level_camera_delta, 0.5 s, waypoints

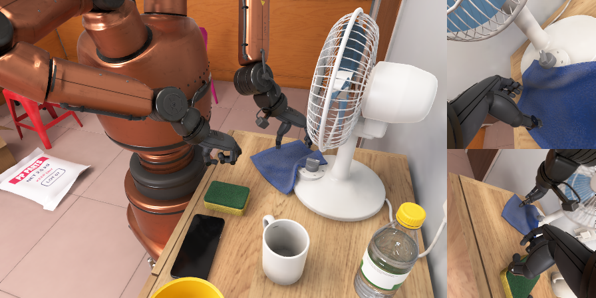R -29 482 538, 0 100 -1, 99 0 16, 12, tips 14 22 90, 15 56 92, 5 36 62, -8 34 55. L 158 499 624, 0 100 0, -100 0 -2, 66, tips 13 0 105, 17 -79 106, 3 -78 106, -11 -79 102. Camera 543, -4 63 78, 100 6 0

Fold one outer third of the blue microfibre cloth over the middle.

R500500500t500500500i500499500m500500500 L500529499500500500496t500498501i500502500m500501500r500502500
